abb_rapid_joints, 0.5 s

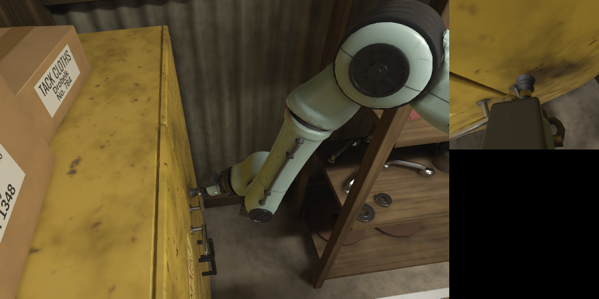R joints -46 67 7 98 -28 -45 1, 701 500 840, 23 84 -50, 97 -26 0, 40. Camera 239 450 1467, 69 -6 -72, -13 -99 -4
MoveAbsJ [-46.1,67.5,6.8,98.4,-27.6,-44.8,1.1], vmax, fine, tool0;
g_MoveTo 40.0;

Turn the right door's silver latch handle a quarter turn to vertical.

MoveAbsJ [-43.6,63.8,6.6,104.4,-29.2,-46.9,0.7], vmax, fine, tool0;
